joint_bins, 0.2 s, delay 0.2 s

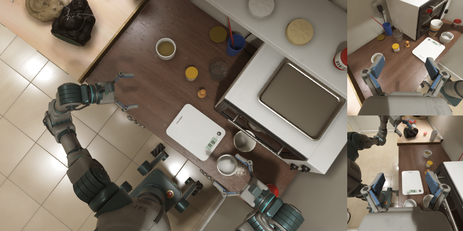R joints 67 13 -10 114 -79 101 -8, 387 -34 1246, -7 90 -42, 99 9 4, 96. L joints 8 58 49 134 -81 89 -6, 367 362 1166, 72 -49 -48, -61 -78 -12, 96. Torso joints 327. Camera 324 126 2128, 8 8 -99, 70 -71 0

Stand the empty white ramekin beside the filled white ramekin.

128 128 128 128 128 128 128 255 141 147 85 132 127 97 148 229 128
